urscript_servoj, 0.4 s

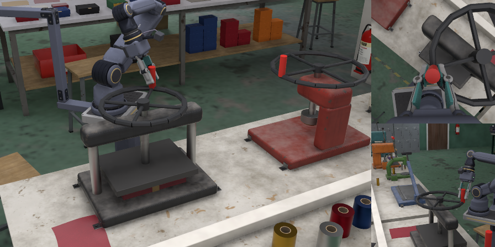R joints 15 -62 24 144 46 94 95, 147 183 352, 2 42 -91, 100 -7 0, 23. Camera 1454 717 934, -84 -27 -47, -31 95 1
servoj([0.2658, -1.0901, 0.4250, 2.5096, 0.8093, 1.6489, 1.6586])
rq_move(194)

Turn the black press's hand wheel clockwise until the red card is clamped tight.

servoj([0.3566, -1.0537, 0.7024, 2.4591, 1.1854, 1.5328, 1.6968])
rq_move(219)
